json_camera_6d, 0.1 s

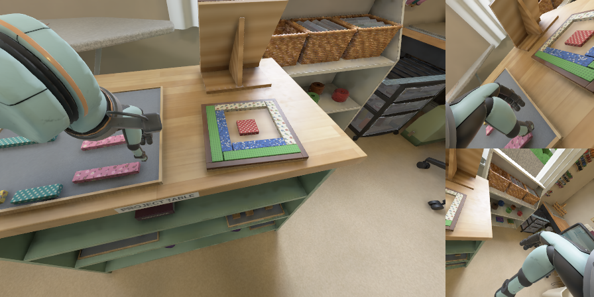R 334 7 134, -11 64 76, 56 -59 58, 81, tips 13 -10 103, 18 89 104, 3 90 105. L -150 -2 324, 2 68 73, 18 72 -67, 30, tips 12 -18 104, 18 -60 105, 3 -61 105. Base. Camera 1092, 0 -64 -77
{"right": {"position": [0.334, 0.007, 0.134], "rotation": [-0.820, -0.487, 0.301, 0.563, -0.589, 0.580], "gripper": 0.081, "thumb": [0.013, -0.010, 0.103], "index": [0.018, 0.089, 0.104], "middle": [0.003, 0.090, 0.105]}, "left": {"position": [-0.150, -0.002, 0.324], "rotation": [0.984, -0.145, 0.106, 0.179, 0.718, -0.673], "gripper": 0.030, "thumb": [0.012, -0.018, 0.104], "index": [0.018, -0.060, 0.105], "middle": [0.003, -0.061, 0.105]}, "base": [0.000, 0.000, 0.000]}

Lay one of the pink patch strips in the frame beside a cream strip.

{"right": {"position": [0.333, 0.007, 0.134], "rotation": [-0.820, -0.486, 0.303, 0.563, -0.590, 0.578], "gripper": 0.081, "thumb": [0.013, -0.010, 0.103], "index": [0.018, 0.089, 0.104], "middle": [0.003, 0.090, 0.105]}, "left": {"position": [-0.197, 0.011, 0.319], "rotation": [0.981, -0.146, 0.124, 0.192, 0.735, -0.650], "gripper": 0.030, "thumb": [0.012, -0.018, 0.104], "index": [0.018, -0.060, 0.105], "middle": [0.003, -0.061, 0.105]}, "base": [0.000, 0.000, 0.000]}
